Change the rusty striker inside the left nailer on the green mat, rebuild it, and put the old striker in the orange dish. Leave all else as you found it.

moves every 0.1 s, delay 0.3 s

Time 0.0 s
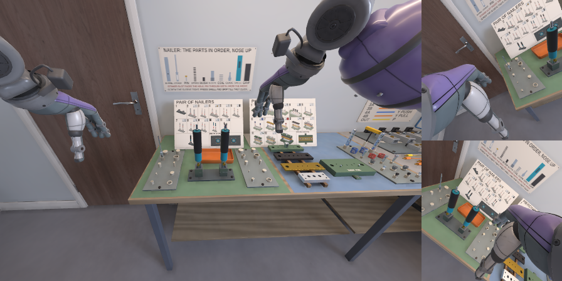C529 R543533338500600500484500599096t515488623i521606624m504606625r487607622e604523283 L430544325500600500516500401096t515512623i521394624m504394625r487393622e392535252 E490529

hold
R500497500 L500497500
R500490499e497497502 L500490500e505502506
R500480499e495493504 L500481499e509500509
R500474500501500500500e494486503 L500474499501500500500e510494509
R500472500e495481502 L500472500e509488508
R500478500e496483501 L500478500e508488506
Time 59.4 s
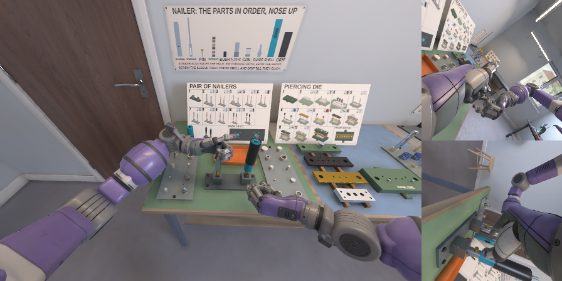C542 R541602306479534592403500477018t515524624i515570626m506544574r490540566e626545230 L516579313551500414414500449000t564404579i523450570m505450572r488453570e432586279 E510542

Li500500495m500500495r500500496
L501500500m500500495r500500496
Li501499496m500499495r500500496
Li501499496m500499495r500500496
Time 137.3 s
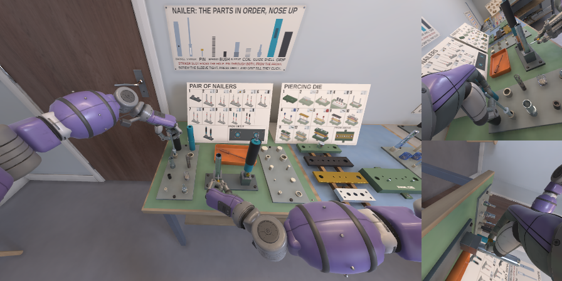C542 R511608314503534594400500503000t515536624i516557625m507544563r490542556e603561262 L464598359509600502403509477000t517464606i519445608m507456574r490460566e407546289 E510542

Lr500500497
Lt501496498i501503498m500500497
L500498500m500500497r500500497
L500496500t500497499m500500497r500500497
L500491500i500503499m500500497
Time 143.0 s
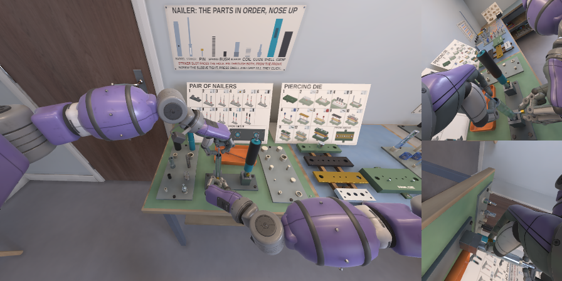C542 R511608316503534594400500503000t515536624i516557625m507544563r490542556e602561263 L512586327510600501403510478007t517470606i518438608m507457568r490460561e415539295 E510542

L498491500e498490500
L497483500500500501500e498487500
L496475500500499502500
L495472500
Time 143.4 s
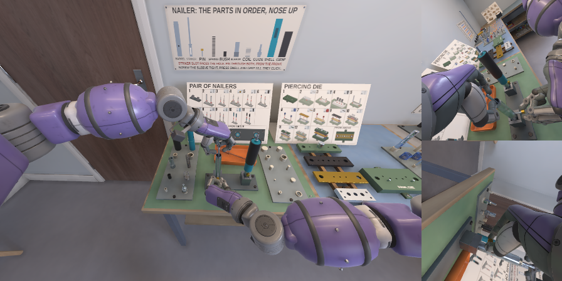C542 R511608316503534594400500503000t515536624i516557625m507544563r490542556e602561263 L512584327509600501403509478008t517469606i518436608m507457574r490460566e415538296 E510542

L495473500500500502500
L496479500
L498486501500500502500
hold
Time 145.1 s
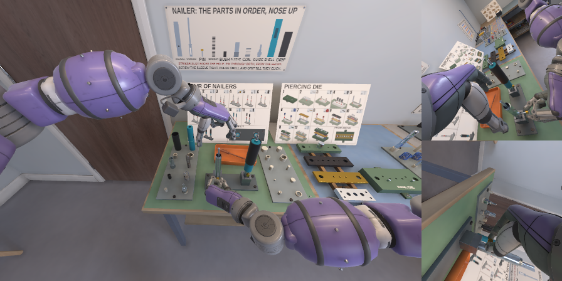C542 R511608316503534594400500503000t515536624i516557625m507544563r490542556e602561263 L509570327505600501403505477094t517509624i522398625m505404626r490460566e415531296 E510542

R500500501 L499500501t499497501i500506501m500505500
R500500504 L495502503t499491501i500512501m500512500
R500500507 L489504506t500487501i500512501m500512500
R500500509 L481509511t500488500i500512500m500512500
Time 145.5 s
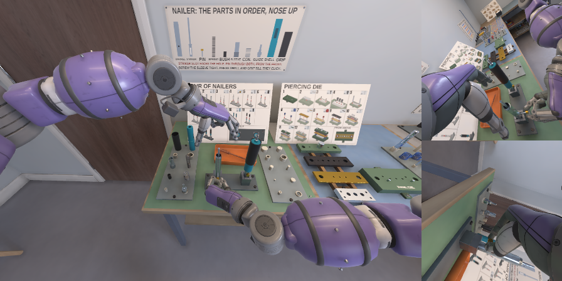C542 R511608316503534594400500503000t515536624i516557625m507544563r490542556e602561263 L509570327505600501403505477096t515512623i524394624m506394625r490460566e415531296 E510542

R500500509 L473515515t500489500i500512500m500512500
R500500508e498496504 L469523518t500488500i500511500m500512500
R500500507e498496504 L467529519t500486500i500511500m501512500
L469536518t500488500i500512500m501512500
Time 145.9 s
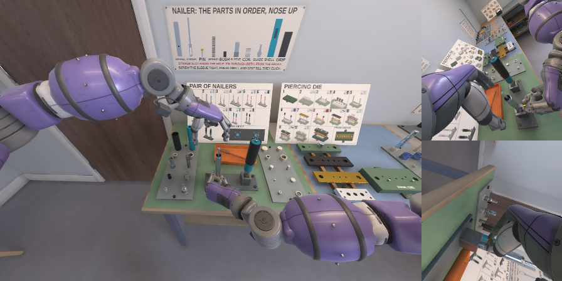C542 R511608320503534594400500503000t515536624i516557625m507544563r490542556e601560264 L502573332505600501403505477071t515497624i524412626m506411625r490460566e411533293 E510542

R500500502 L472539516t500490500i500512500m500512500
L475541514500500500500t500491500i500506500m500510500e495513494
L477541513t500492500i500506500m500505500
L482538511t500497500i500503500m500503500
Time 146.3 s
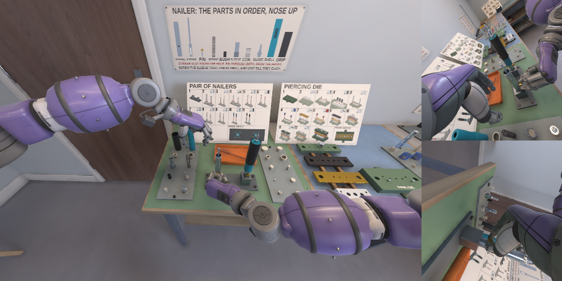C542 R511608321503534594400500503000t515536624i516557625m507544563r490542556e601559265 L489587339505600501403505477041t515482624i524427626m507426625r490460566e406539289 E510542

L488535507t500497500
L494526503t500497499i500503499m500503499r500500499
L498516501t500498500i500501500m500501500r499500500
L500507501
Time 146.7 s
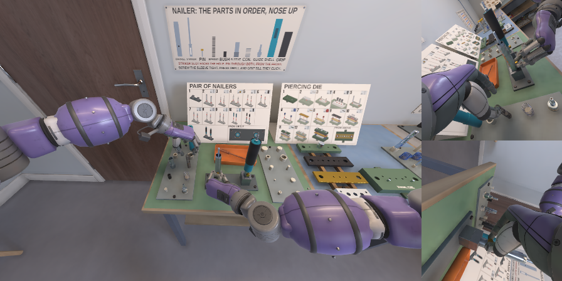C542 R511608322503534594400500503000t515536624i516557625m507544563r490542556e601559265 L482601343505600501403505477029t515476624i524432626m506431625r490460566e405543287 E510542

L500502500i500499500r500500501
hold
hold
Rt501509497i501491497m500501499r500501500 Lt500496500i500503500m500503500
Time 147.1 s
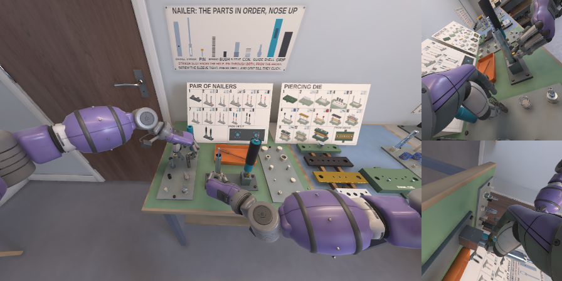C542 R511608322503534594400500503000t515536624i516557625m507544563r490542556e601559265 L481608344505600501403505477026t515474624i524433625m506433625r490460566e406547287 E510542

Rt500503499i500497499m500501500r500501500 Lt500494500i500504500m500505500
Rt500499500i500501500m500499500r500499500 Li500504500m500505500
Rt500499500i500501500m500499501r500499500 Lt500495500i500504500m500505500
Rt500498500i500502500 Lt500495500i500504500m500505500
Rt500498500i499502500 Li500504500m500505500
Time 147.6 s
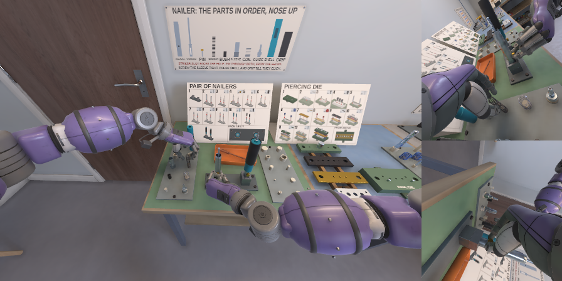C542 R511608322503534594400500503001t515535624i516557625m507545563r490543556e601559265 L481607344505600501403505477021t515471625i524435625m506435625r490460566e406547287 E510542

Rt500494500i499507500m500500502r500500502 Lt500495500i500505500m500505500
Rm500498504r500499505 Lt500500499i500505500m500501500
Rm500499507r500499506 Li500505500
Rm500500505r500499506 Lt500498499i500502500m500502499
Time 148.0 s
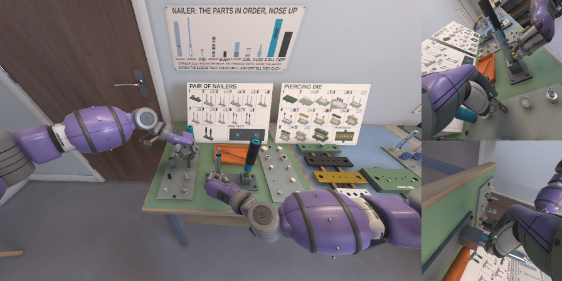C542 R511608322503534594400500503004t515533624i516560625m507544564r490542556e601559265 L481607344505600501403505477010t515466625i524440625m506441626r490460566e406547287 E510542

Rm500500503r500499505 Lt500492498m500504498r500500499
Rm500500502 Lt501488498i499501499m500505498r500500497
Rm500500502r500500502 L500499500i499502498
R500500498m500500502 L500494500t501491498i499503498m499505498r500500497
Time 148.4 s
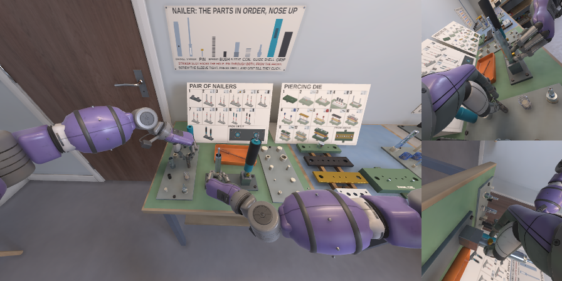C542 R511608322503534594400500503012t515528624i515566625m507543570r490541563e601559265 L481607344505600501403505477008t515466624i524444626m506442626r490460566e406547287 E510542

R500500496m499500502 L500486500i499504499m499506498r500500497
R501499492 L500473500t500492497i499504499
R502497488m500501502 L502461500r500500497e496481501
R507494482 L507453497
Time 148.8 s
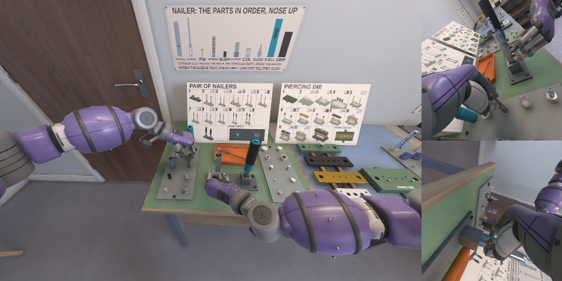C542 R511608321503534594400500503012t515528624i515566625m507543572r490540566e601559264 L481606344505600501403505477006t516464625i524443625m506442626r490460563e405546287 E510542

R514493479500499500500m500501501 L513451493r500499497
R525493483500495501500e527486476 L520455488
R534493488500490501500 L527457484t499491497r500499498
R542493490500488500500 L532460483r500499498
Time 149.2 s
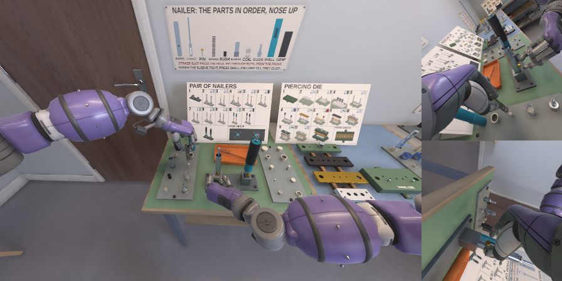C542 R513606315503534594400500503012t515528624i515566625m507543574r490540566e605559261 L483589343505600502403505477006t516464624i524443625m506443626r490460560e404538288 E510542

R545493490500488500500 L532462483t499490497i499504498m500506497
R539494491500490500500 L528467484t500489497r500499499
R530495493500492500500 L524471486r500499499e511484508
R523497496500494500500 L523474487i499504499e513483508
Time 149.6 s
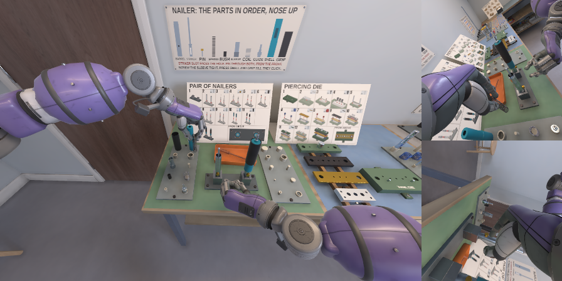C542 R524604310492534594400499492012t515528624i515566625m506543574r490540566e616552249 L492574337505600501403505477006t515464624i524443625m506442626r490459557e407533290 E510542

R520498497500496499500 L524472487
R515500497500497499500e504496486 L524475487
R507499499e502496496 L519485490
L513497493
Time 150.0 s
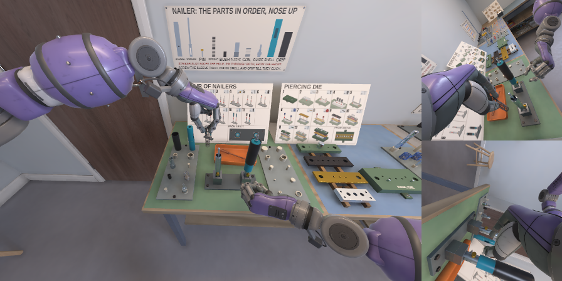C542 R539602307480534592402499479012t515528624i515566625m506543574r490540566e625550227 L504560330505600501403505477006t515464624i524443625m506442626r490457556e414525295 E510542

L506508496
L502510499
L500507500
hold
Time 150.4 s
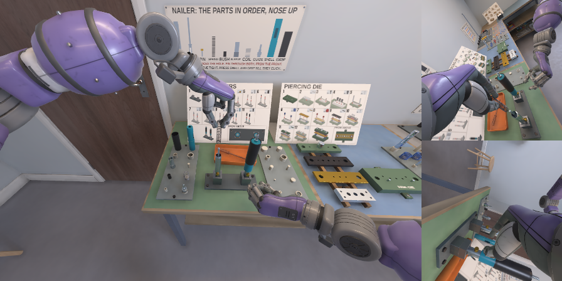C542 R541601306479534591403500477012t515528624i515566625m506543574r490540566e625549226 L511555326505600501403505477006t515464624i524443625m506442626r490457556e417523297 E510542

hold
L499503500
L498507501
L498512501
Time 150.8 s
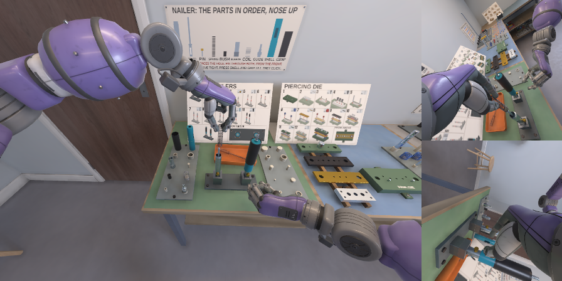C542 R541601306479534592403500477012t515528624i515566625m506543574r490540566e625549226 L511557326505600501403505477006t515464624i524443625m506442626r490457556e417524297 E510542

L499517500
L500519500
L500519500t499489496m500507497
L500517500
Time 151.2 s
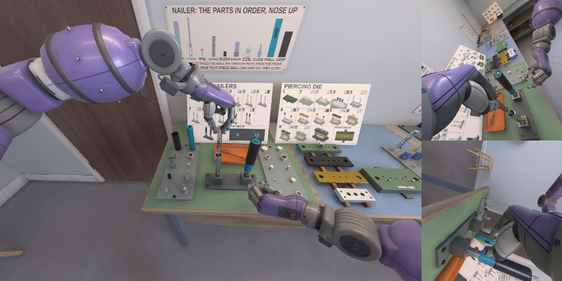C542 R541601306479534592403500477012t515528624i515566625m506543574r490540566e625549226 L511561327505600501403505477006t515464624i524443625m506442626r490457556e416527297 E510542

L500513500
L500507500e498500499
hold
hold
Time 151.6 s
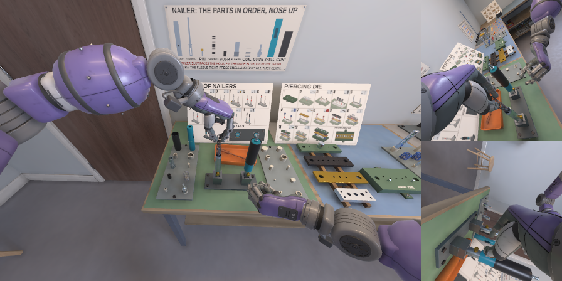C542 R541601306479534591403500477012t515528624i515566625m506543574r490540566e625549226 L511568326505600501403505477006t515464624i524443625m506442626r490457556e416530297 E510542

hold
L500504501
L500510501
L500519500499500500500
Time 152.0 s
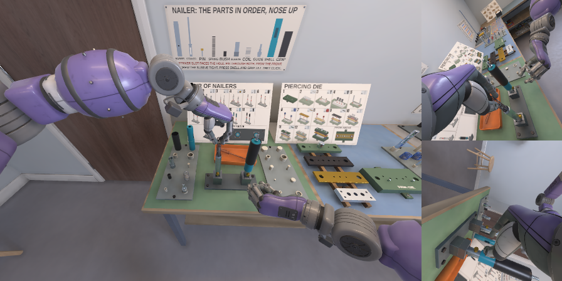C542 R541601306479534592403500477012t515528624i515566625m506543574r490540566e625549226 L511569326505600501403505477006t515464624i524443625m506442626r490457556e416530296 E510542

L500525500
L500524501
L500521500
L500514500
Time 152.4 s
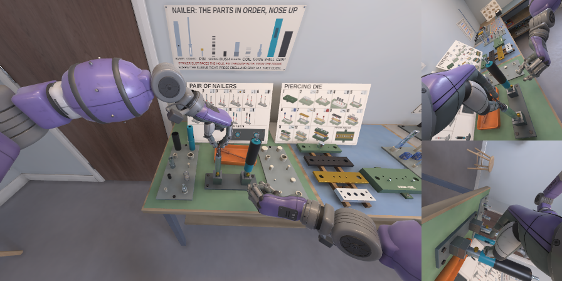C542 R541601306479534592403500477012t515528624i515566625m506543574r490540566e625549226 L511576327505600500403505477006t515464624i524443625m506442626r490457556e416533296 E510542

L500509500
hold
hold
hold
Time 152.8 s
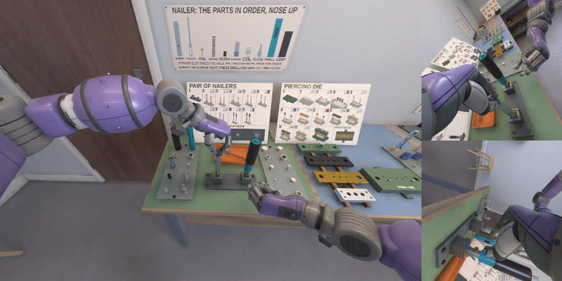C542 R541601306479534592403500477012t515528624i515566625m506543574r490540566e625549226 L511583327505600500403505477006t515464624i524443625m506442626r490457556e416536296 E510542

Lt500495498i500502499m500504498
L500499500t500501500i500501500m500501500
Li500499500m500499500
L500497500t500501500i500498500m500498500
L500493500t500501500i500497500m500497500
L500486500t500502500i500497500m500497500
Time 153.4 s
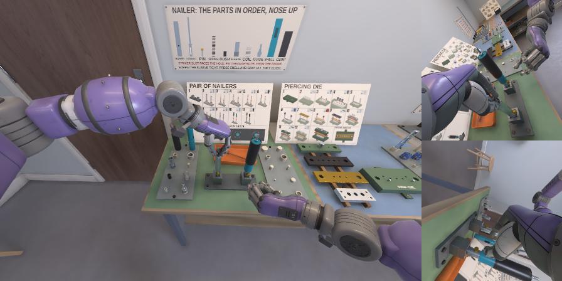C542 R541601306479534592403500477012t515528624i515566625m506543574r490540566e625549226 L511582327505600500403505477008t515466625i524443625m507442626r490457556e416536296 E510542

L500476500t500508500i500491500m500492500r500501504e501486501
L500467500t500507500i500493500r500503506e501482501
L496467501r500502508e498484499
L491478501
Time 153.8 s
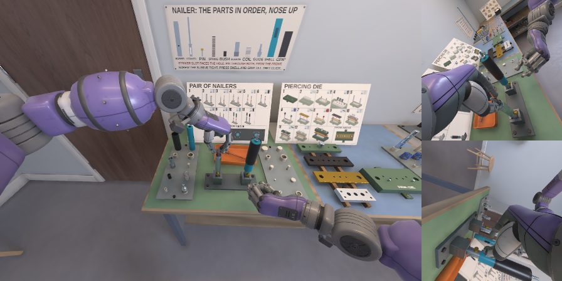C542 R541601306479534592403500477012t515528624i515566625m506543574r490540566e625549226 L511577327505600500403505477015t515468625i524439625m507437626r490457556e416533296 E510542

L483494501i500499500r500500504
L476511501
L469526502r500500502
L465534502
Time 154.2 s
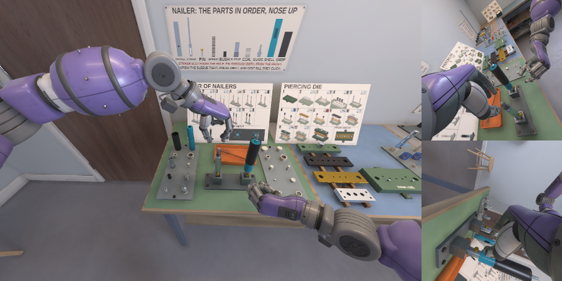C542 R541601306479534592403500477012t515528624i515566625m506543574r490540566e625549226 L507568327505600501403505477026t515473624i524433625m507432626r490460564e413529295 E510542

L463538502
L463538502
L463539502e480509479
L463538502
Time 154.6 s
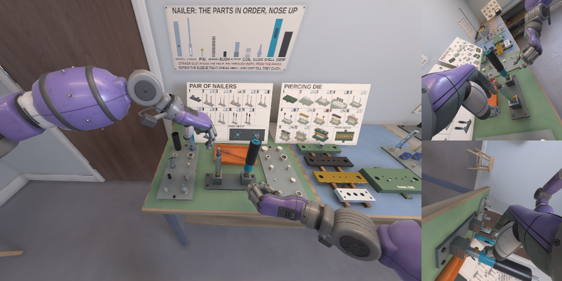C542 R541601306479534591403500477012t515528624i515566625m506543574r490540566e625549226 L493580328505600501403505477026t515474624i524433625m507432626r490460566e403536287 E510542

L463537503
L462539503
L464539502
L467539502501500500500
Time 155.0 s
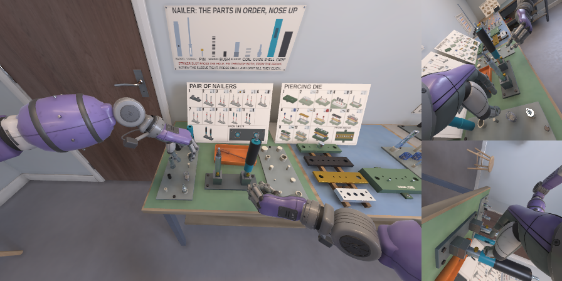C542 R541601306479534592403500477012t515528624i515566625m506543574r490540566e625549226 L478596329505600500403505477026t515474624i524433625m507432626r490460566e396540278 E510542

L475540501
L484539501
L492531501
L498518501e503504503
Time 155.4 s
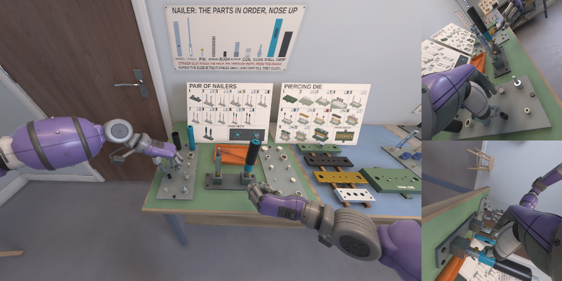C542 R541601306479534592403500477012t515528624i515566625m506543574r490540566e625549226 L465613330505600501403506477026t515474624i524433625m507432626r490460566e392544273 E510542

L500509500
hold
L500501499
hold
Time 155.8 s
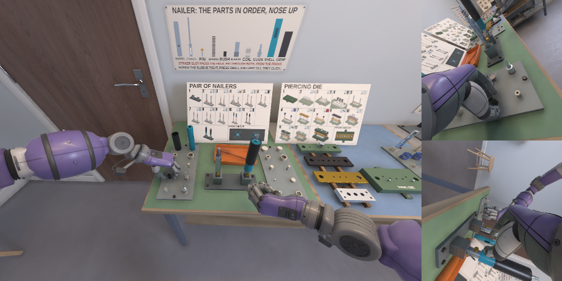C542 R541601306479534592403500477012t515528624i515566625m506543574r490540566e625549226 L463622330505600501403506477026t515474624i524433625m507432626r490460566e394547274 E510542

Lt500497500i500502500m500504499
Lt500495500i500504500m500506499
hold
Lt500495500i500504500m500505500
Lt500495500i500504500m500504500
Lt500495500i500504500m500504500
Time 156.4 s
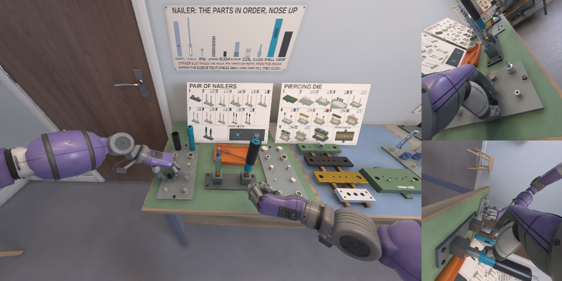C542 R541601306479534592403500477012t515528624i515566625m506543574r490540566e625549226 L462622330505600501403505477020t515471625i524435625m507436625r490460566e394547274 E510542

Lt500494500i500504500m500505500
Lt500494499i500504500m500505500
Lt500499499i500504500m499500500
Li500505500
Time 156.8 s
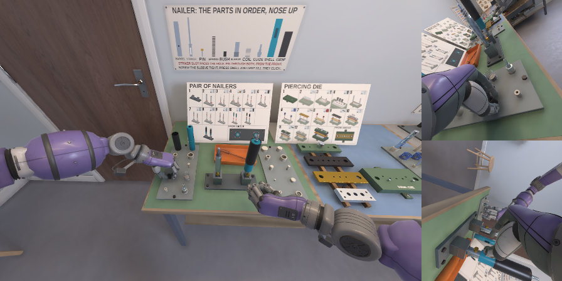C542 R541601306479534592403500477012t515528624i515566625m506543574r490540566e625549226 L462622330505600501403505477012t515467625i524439625m507441625r490460566e394547274 E510542

Li500505500m500499499
Li500502500m500501500
Lt501494499i499501499m500503499r500500499
Lt501490497i499502498m500505498r500500497
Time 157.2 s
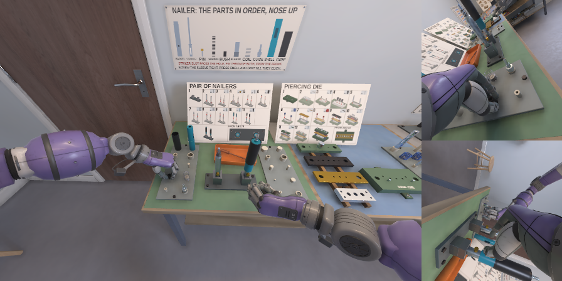C542 R541601306479534592403500477012t515528624i515566625m506543574r490540566e625549226 L462622330505600501403505477008t515466624i524444626m506442625r490460566e394547274 E510542

Lt502487496i498504498m500505497
L500498500t501489497m500505498r500500497
L500495500r500500497
L501491501
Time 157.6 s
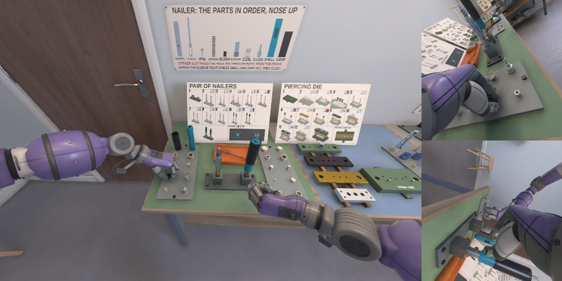C542 R541601306479534592403500477012t515528624i515566625m506543574r490540566e625549226 L463622330505600501403505477006t515465624i524445625m506443625r490460564e394547274 E510542

L501486501r500500497
L500475501
L501464500r500499497
L507456499
